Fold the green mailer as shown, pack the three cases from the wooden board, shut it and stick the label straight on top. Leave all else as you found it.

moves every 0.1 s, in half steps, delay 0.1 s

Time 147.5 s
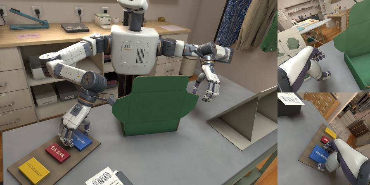C532 R455631372500600499443500418053t516514624i521582625m503582625r488582622l472578610e407595448 L578605422470592474463514592055t515488624i521418625m504418625r487418621l472415610e639588516

R502410501t499515498i500491499
R503412502500494500500t500519497i500489499m501494499
R507428507502488501500t500523496i500488499
R509454511502478501500t500524496i500487499m500493499r500496500e491476506
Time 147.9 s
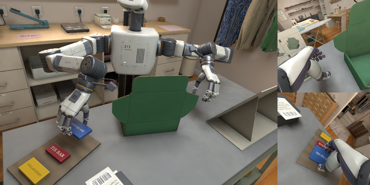C532 R455617372500600499444500417053t515514624i521582625m504582625r488582622l472578610e408589447 L578605422470592474463514592055t515488624i521418625m504418625r487418621l472415610e639588516

R513480517500468500500e477488511 Le499492502
R515494520500462500500
R518500523500460500500t501523496
R519502521500460500500
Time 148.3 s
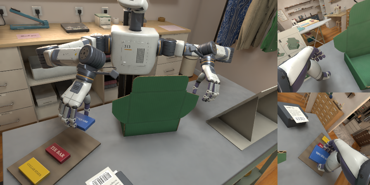C532 R458610376500600500465500407053t515514624i521581625m504582625r488582622l472578610e403587449 L578604422470592474463514592055t515488624i521418625m504418625r487418621l472415610e639587516

R518500520500460500500
R518498520500462500500
R516498522500462500500
R518500520501460498500
